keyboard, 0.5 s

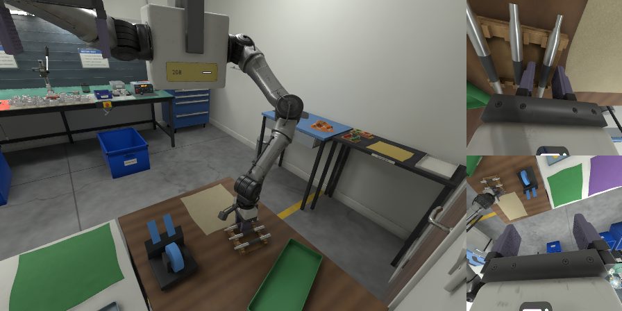R -241 28 334, 0 100 0, -88 0 -47, 94. L 87 614 577, 0 100 0, -44 0 90, 32. Base. Camera 644, 4 48 87, 100 -8 0

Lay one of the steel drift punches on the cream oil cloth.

L> x32
